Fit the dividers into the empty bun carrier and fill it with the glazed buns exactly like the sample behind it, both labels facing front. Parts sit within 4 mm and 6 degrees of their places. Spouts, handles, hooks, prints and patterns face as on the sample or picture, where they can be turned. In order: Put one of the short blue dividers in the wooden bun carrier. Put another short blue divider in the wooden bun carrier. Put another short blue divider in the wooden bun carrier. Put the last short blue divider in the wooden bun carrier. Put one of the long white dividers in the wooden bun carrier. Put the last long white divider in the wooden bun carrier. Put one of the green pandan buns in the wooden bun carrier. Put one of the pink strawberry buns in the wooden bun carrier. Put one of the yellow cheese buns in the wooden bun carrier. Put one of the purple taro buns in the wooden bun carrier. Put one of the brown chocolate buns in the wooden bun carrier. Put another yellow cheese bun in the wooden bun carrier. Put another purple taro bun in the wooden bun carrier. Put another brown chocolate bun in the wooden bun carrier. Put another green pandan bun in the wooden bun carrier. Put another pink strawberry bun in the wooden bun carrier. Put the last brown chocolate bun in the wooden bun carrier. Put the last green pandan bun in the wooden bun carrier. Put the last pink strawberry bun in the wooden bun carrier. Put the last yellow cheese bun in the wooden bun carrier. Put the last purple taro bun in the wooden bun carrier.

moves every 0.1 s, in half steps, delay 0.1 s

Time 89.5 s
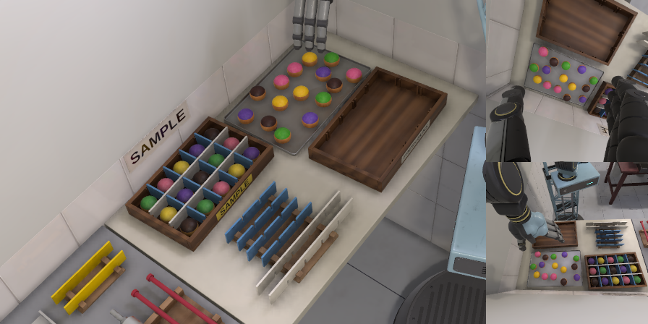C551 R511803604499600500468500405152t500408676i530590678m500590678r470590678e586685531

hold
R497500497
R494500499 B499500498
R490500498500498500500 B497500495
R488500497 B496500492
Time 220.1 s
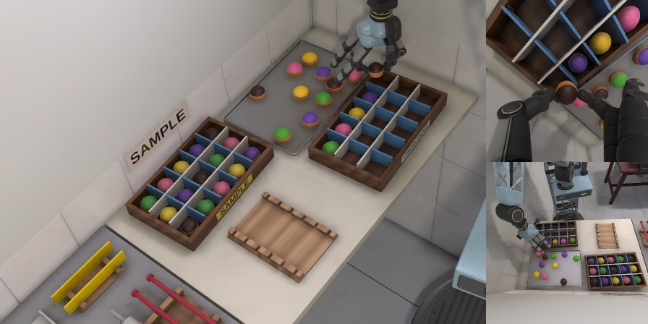C551 R551857613494600499401494485038t500468676i530611668m500529678r470610668e597715534

R511516505e498506508
Re497502503
hold
hold
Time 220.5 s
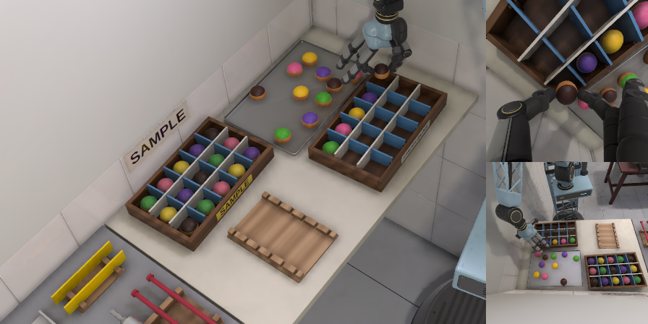C551 R552859613495600499401495485038t500468676i530611668m500529678r470610668e596716535

hold
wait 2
R500500500500498500500e495500497
Re487500493
hold
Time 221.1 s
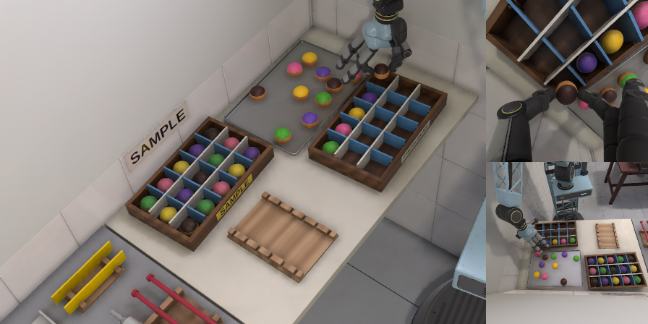C551 R552859614495600499401495485038t500468676i530611668m500529678r470610668e595716534

Re485500493
Ri500505496
R501512496t500501500i500502499m500499500e486504499
R505524495t500499500i500501500m500501500e487508505
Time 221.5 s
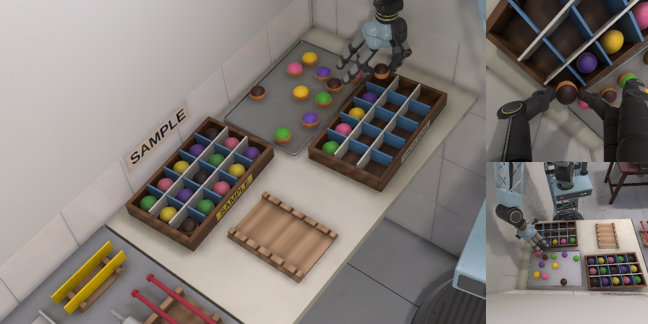C551 R552859613495600499401495485038t500468676i530611668m500529678r470610668e592716533

R503526497
R500518498t500499500m500501500
Rt500498500i500502499m500502500r500502499
R500498500t500497500i500504497m500503500r500504497
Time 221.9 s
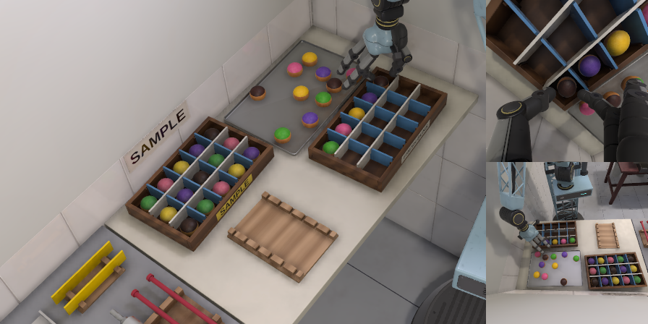C551 R553864613495600499401495485040t500467676i530611669m500530678r470611668e591717535

R498488500499500506500t500496500m500503500
R494478501497500512500t500496500
R484478499497500522500t500498500i500505496r500505497e527490498
R474486496495500530500i500507494m500501500r500507495e524494501
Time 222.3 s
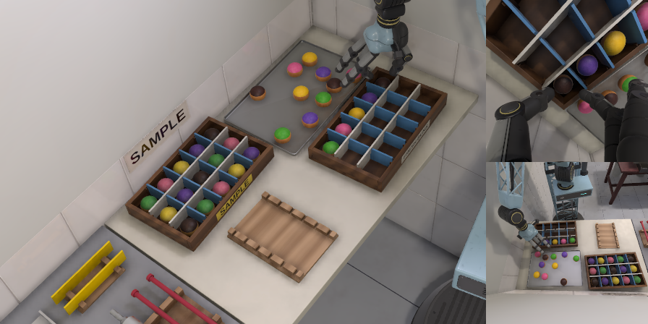C551 R551861613489599498402489484046t500464676i530614666m500533678r470614665e595716534

R470494495495502530500i500508493r500508494e516498503
R474496496497502524500i500507494e507502504
R482498496499500516500r500504496e502500502
Re502500502
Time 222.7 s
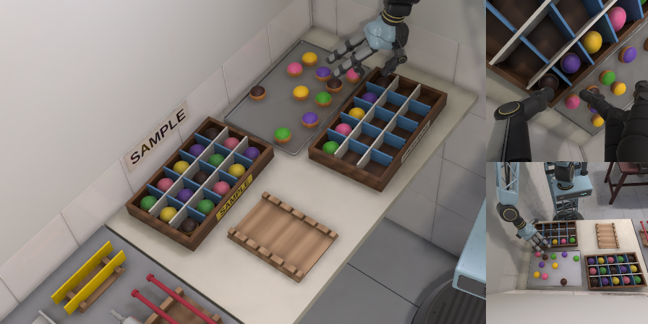C551 R545859612471596496406470486047t500463676i530623659m500534678r470623659e596715535

Ri500501499r500502498
hold
hold
R505508503t500497500m500504500
R509518504t500493500m500508500
